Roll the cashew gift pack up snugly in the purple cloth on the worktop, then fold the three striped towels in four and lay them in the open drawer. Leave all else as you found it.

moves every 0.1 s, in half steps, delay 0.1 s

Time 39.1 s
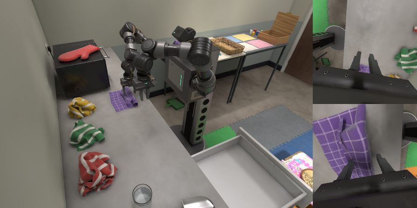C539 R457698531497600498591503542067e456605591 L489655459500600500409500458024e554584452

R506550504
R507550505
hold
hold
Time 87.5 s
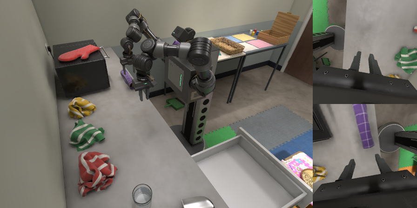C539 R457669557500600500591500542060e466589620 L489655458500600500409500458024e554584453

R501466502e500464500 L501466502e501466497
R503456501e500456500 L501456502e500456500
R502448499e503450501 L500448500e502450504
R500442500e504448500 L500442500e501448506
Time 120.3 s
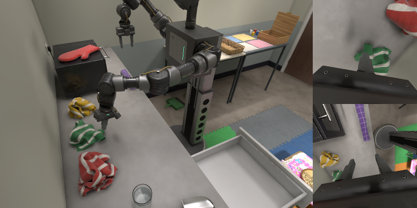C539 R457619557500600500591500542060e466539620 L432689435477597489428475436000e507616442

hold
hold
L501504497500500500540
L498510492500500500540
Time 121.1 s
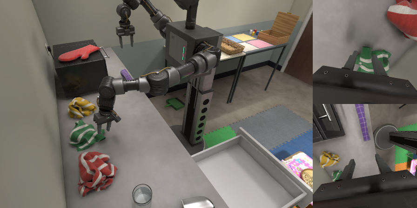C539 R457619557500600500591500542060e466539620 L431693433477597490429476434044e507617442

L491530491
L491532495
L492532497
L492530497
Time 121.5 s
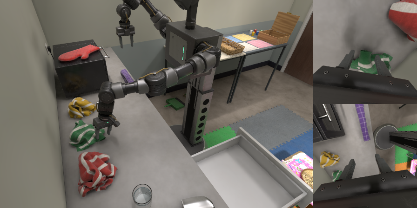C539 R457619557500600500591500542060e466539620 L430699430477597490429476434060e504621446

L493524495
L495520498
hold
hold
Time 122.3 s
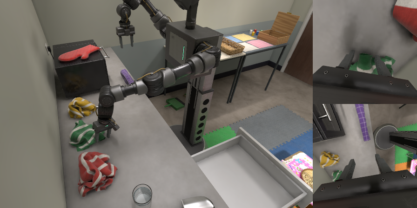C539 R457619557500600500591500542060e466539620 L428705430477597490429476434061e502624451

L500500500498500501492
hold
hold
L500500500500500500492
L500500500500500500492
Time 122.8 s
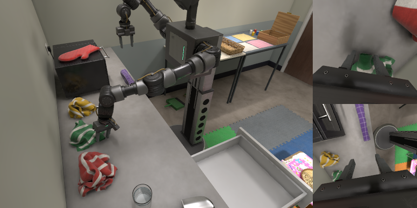C539 R457619557500600500591500542060e466539620 L428705430476597489429475434053e502624450

L501500502500502500492
L500498500500500500492
L500498500500500500492
L500500500500500500492
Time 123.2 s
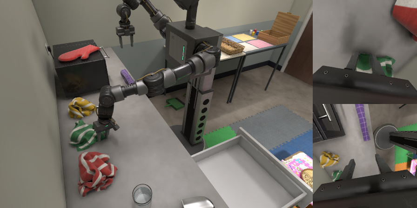C539 R457620557500600500591500542060e466539620 L428705430477597489428475435037e502624450

L500500500500500500492
L500500500500500500492
L501500502500500500492
L501500502500500500492
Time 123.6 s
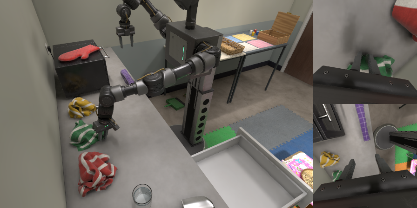C539 R457620557500600500591500542060e466539620 L428705430477597489429475435021e502624451

L500500500500500500493
L500500500500500500495
L500500500500500500497
L500498500500500500497
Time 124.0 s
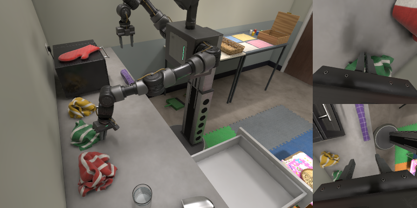C539 R457619557500600500591500542060e466539620 L428705430477597489428475435006e502624451

hold
hold
hold
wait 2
L504488503
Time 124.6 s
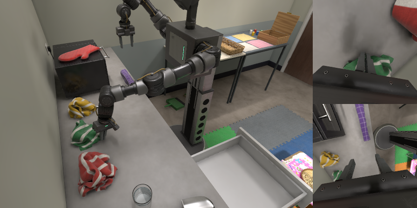C539 R457620557500600500591500542060e466539620 L428704430477597489429475435004e502624451

L508472507
L512452510
L515438513
L520420517502500499500e520448463
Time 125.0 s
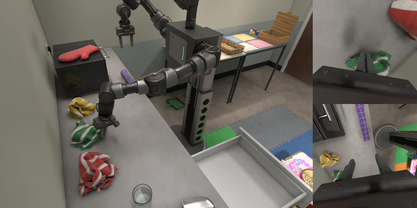C539 R457620557500600500591500542060e466539620 L429698431476596489429475435004e504621446

L522406522e521434465
L527400527502504499500e526424467
L528400529504506500500e528420471
L531404531506508499500e531414476
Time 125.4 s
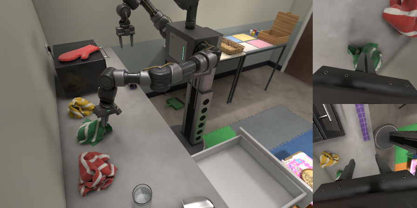C539 R456619557500600500591500542060e466539620 L433682435476596489428475435004e509609439

L533404535506508499500e533408481
L534406537506510499500e533402490
L533404540509512500500e538400495
L533404540509512500500e540400500
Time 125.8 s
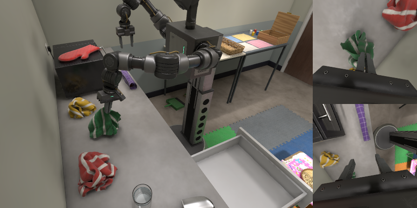C539 R457620557500600500591500542060e466539620 L440661442475597495424477439004e516592435

L533404540509512500500e541404506
L535404539507512501500e543410510
L535406539507512501500e542426508
L537406540509510500500e543430510
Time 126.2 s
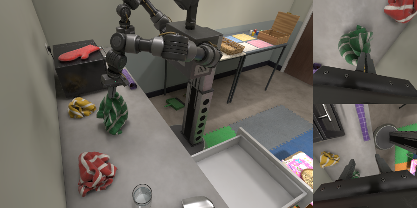C539 R457620557500600500591500542060e466540620 L447642450474597502419480445004e524573435

L540408540513510498500e542438508
L545412542516510497500e545448505
L551416544519512497500e548450503
L553416545521510497500e552454501
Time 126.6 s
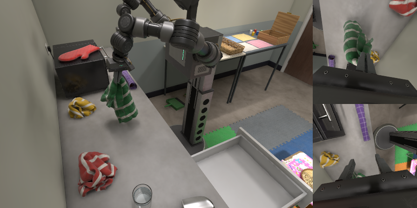C539 R457620557500600500591500542060e466539620 L455624458476596512415485449004e533560437

L556416546521510497500e549462500
L556416546521510497500e545468500
L556420546521510497500e547464506
L550428542520510495500e544466507
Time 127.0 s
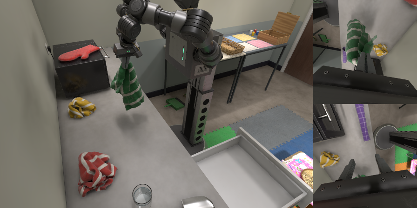C539 R457619557500600500591500542060e466540620 L466607467478594527412493453004e543552437

L542438535516508497500
L530454525513506498500
L520468517510504497500
L511484508
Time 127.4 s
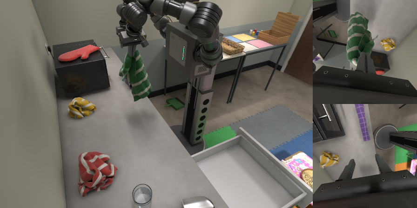C539 R457619557500600500591500542060e466539620 L474596474482591537410499457004e550547438

L504494503502502499500
hold
hold
hold
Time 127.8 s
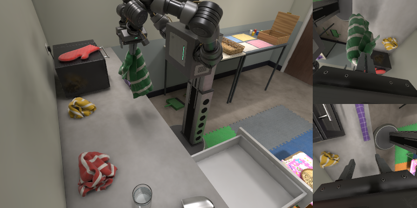C539 R457620557500600500591500542060e466539620 L475594474483591539409500458004e551546438

hold
hold
hold
hold
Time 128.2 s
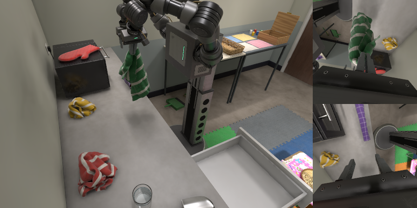C539 R457619557500600500591500542060e466539620 L475594474483591538409500458004e551546438

hold
hold
hold
hold
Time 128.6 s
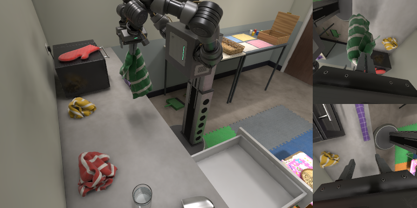C539 R457619557500600500591500542060e466539620 L475594474483591538409500458004e551546438

hold
hold
hold
hold
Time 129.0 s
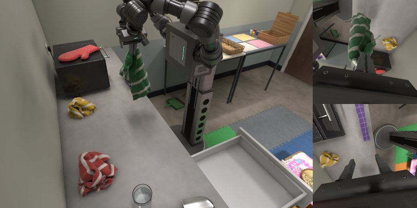C539 R457620557500600500591500542060e466539620 L475594474483591538409500458004e551546438

hold
hold
hold
hold
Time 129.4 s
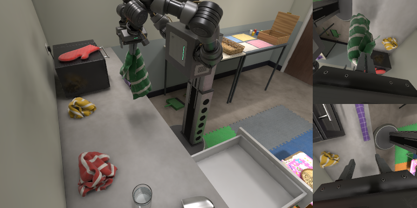C539 R457619557500600500591500542060e466539620 L475594474483591538409500458004e551546438

hold
hold
hold
hold
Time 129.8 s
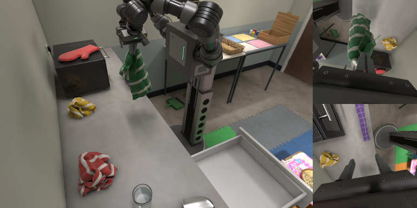C539 R457619557500600500591500542060e466539620 L475594474483591538409500458004e551546438

hold
hold
hold
hold
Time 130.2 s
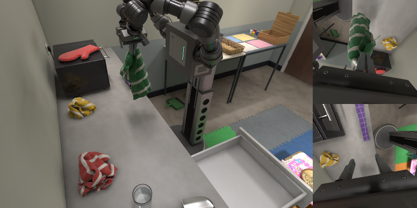C539 R457619557500600500591500542060e466539620 L475594474483591538409500458004e551546438

hold
hold
hold
hold
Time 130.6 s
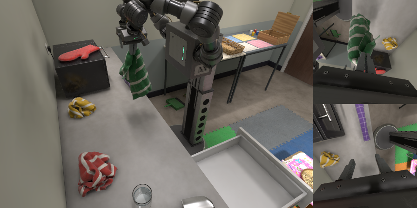C539 R457619557500600500591500542060e466539620 L475594474483591538409500458004e551546438

hold
hold
hold
hold
R500500496497500499490 L501498502500504500500
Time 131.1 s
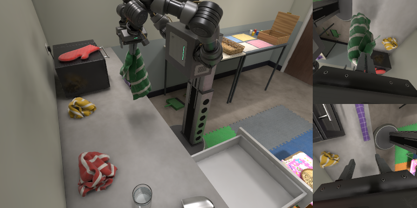C539 R457619557500600500591500542060e466539620 L475594474483591538409500458004e551546438

R501502493494500496500 L501498502499508503500
R503504487488500495500 L501500502497514504500
R503504483486500494500 L501500502496520506500
R502506477482500491500 L501500502495524507500
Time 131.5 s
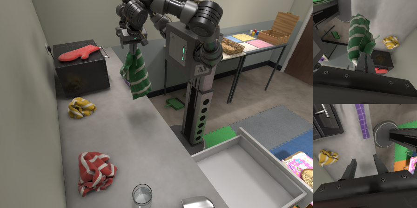C539 R457620555502600495591500542050e464541621 L475594474484591539407498464004e551546438

R503506474479500490500 L503500501493528508500
R504508471477500489500 L503500501493530508500
R504506471477500489500 L503500501494532510500
R504506471477500489500 L504498503494532510500
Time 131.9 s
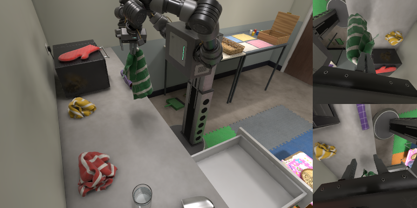C539 R458621549509598481591500542050e459546626 L476594475486592537402491483004e551544440

R504506471477500489500 L504500503494532510500
R506506471475500490500 L503500501494532510500
R504506471475500490500 L502500499494530510500
R504506471477500489500 L503498501494530510500
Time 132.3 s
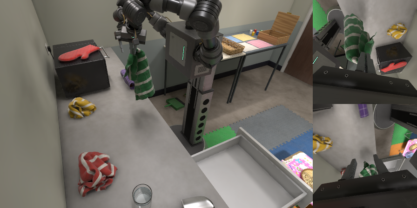C539 R458623544516593466591500542050e454554631 L476594475487592536401484506004e551542442

R504504471477500489500 L503500501493530508500
R504504471477500489500 L503500501493532508500
R504504471477500489500 L501500502494532510500
R504504471477500489500e482538518 L501500502494532510500e507486514
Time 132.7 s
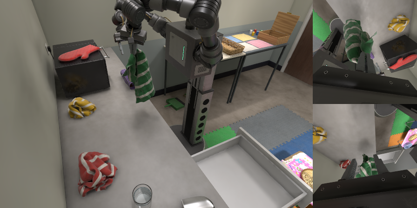C539 R459623538522586454591500542050e449562636 L476594475489593535405480524004e551540445

R504504471477500489500e484538517 L503500501494530510500
R506504471477500489500e483540515 L504498500494530510500
R506502472477500489500 L503498501494530510500
R506500471477500489500 L503498501494532510500
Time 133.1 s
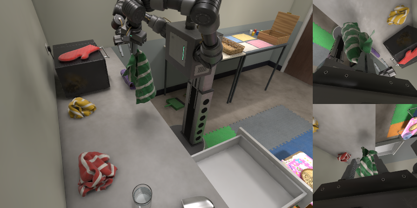C539 R460624533528576441591500542050e445569638 L477594475490594533414475545004e552538448

R506500471477500489500 L500500500493532508500e494498505
R506500472477500489500 L500500500493532508500
R506500472477500489500 L500502500494532510500
R507500470475500490500 L503500501494532510500e499500503
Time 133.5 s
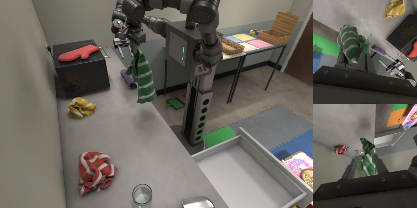C539 R461624526533562429591500542050e442578640 L477594475491595530430473565004e551537449

R508500471475500490500 L504500503494530510500
R508500471477500489500 L503500501494530510500
R506500472477500489500 L503500501494532510500e501496506
R506498472477500489500 L503500501493530508500e496500502
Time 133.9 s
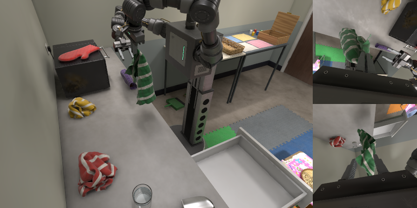C539 R462625520537547420591500542050e439587640 L477594475491595528447471580004e551536450

R505500473477500489500 L503500501493530508500
R505500473477500489500 L500498500494530510500
R506500475477500489500 L500500500494530510500e502498504
R506498477479500490500 L503500501493528508500e497504499
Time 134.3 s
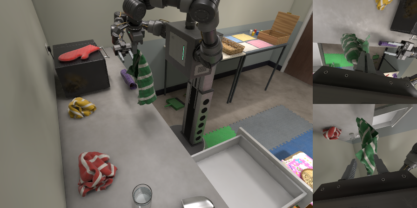C539 R463625515540531414591500542050e436597639 L477594476490596526467473590004e551536451

R506498481482500491500 L503500501495524507500
R504500485488500493500 L500498500496518504500
R502500490491500495500 L500498500497512504500
R502500495
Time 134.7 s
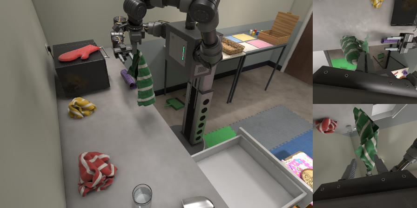C539 R464624511542519411591500542050e435605637 L478594476490597524482475595004e551536451

hold
hold
hold
L500500500500502500500
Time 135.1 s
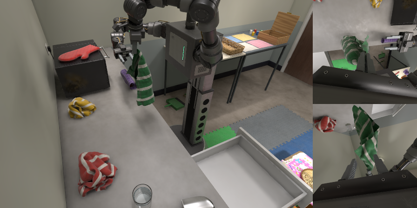C539 R464624511542518411591500542050e435606637 L478594476490597524484475595004e551536451

hold
hold
hold
hold
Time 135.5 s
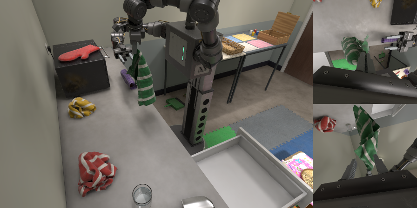C539 R464624511542518411591500542050e435606637 L478594476490597524484475596004e551536451

hold
hold
hold
hold
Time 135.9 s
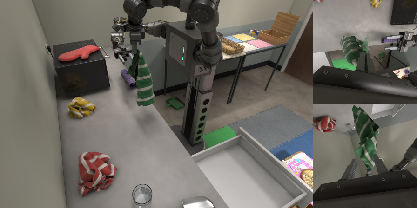C539 R464624511542518411591500542050e435606637 L478594476490597524484475596004e551536451

hold
hold
hold
hold
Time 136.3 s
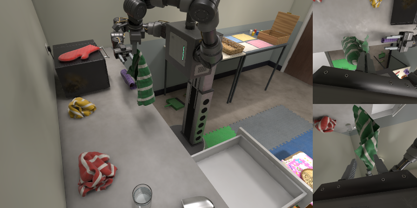C539 R464624511542518411591500542050e435606637 L478594476490597524484475596004e551536451

hold
hold
hold
hold
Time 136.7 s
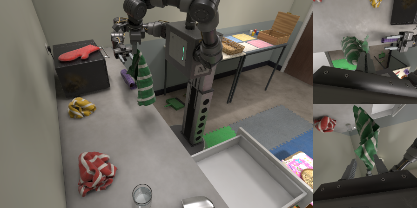C539 R464624511542518411591500542050e435606637 L478594476490597524484475596004e551536451

hold
hold
hold
hold
hold
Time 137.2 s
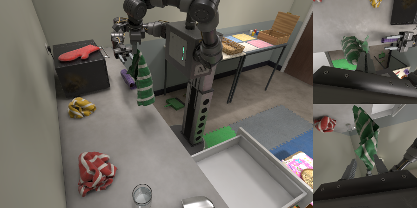C539 R464624511542518411591500542050e435606637 L478594476490597524484475596004e551536451

hold
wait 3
R500500496501496497486
R496500488502492495500
R493502481505488491500
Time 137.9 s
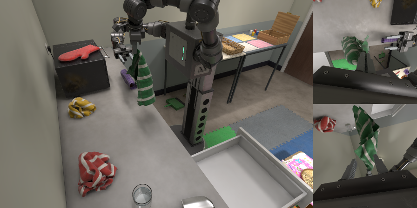C539 R464624511543518411590499543050e435606636 L478594476490597524484475596004e551536451

R492504475507484488500
R490506467510478484500
R488506461513472480500
R485506461513470480500
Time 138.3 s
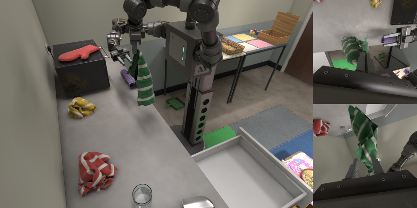C539 R463625506554517417584490553036e434607628 L478594476490597524484475596004e551536451

R485506461513472480500
R488504461513472480500
R488504461513472480500
R486504462513470480500
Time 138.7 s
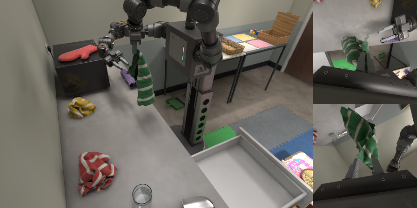C539 R460626498571515432570474567036e433609612 L478594476490597524484475596004e551536451

R488504461513472480500
R501504462510476484500
R517504463507484488500
R533502468504492494500
